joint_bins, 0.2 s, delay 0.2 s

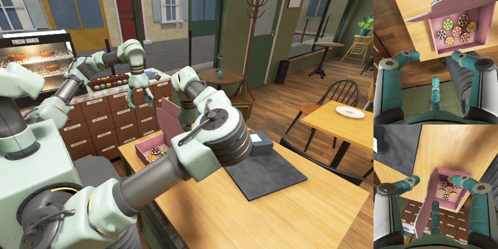R joints 120 24 -101 98 -102 94 68, 517 -59 252, 23 10 -97, -90 41 -17, 73, tips 0 -45 146, 38 22 146, -39 22 147. L joints 117 47 -89 101 -115 131 -63, 458 245 281, 1 -4 -100, 28 -96 4, 74, tips 0 45 146, 39 -22 146, -39 -23 146. Torso joints 344. Base. Camera 116 -522 687, 52 66 -54, 78 -62 0

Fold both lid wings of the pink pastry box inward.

128 128 128 128 128 128 128 132 128 128 128 128 128 128 128 128 128 124 131 134 130 126 127 157 133 128 128 128 128 128 128 128 128 128 128 128 128 128
